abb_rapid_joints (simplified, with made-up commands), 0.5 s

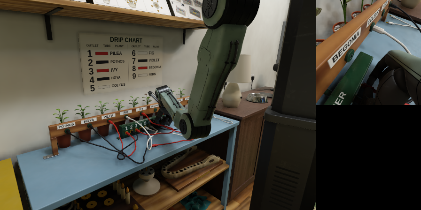R joints 35 13 92 -16 -80 74, 543 -351 802, 37 16 -92, -18 -96 -23, 0, tips 23 43 129, 24 68 132, 8 54 76, -13 52 67. Torso joints 655. Base. Camera -109 573 1263, 56 -78 -28, -81 -59 1
MoveAbsJ [34.5,12.9,92.3,-15.7,-80.5,73.6], v10, fine, tool0;
g_MoveTo 0.0;
Set_thumb [22.7,42.8,128.6];
Set_index [24.3,67.8,131.6];
Set_middle [8.2,54.2,75.7];
Set_ring [-13.4,52.0,67.4];
Set_torso [655.2];
Set_base [0.0,0.0,0.0];

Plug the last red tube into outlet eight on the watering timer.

MoveAbsJ [34.2,13.1,92.3,-15.7,-80.2,73.7], v20, fine, tool0;
Set_thumb [27.5,61.9,117.7];
Set_index [28.5,48.8,119.7];
Set_middle [8.2,54.2,75.8];
Set_ring [-13.4,52.0,67.5];
Set_base [0.1,0.0,0.0];
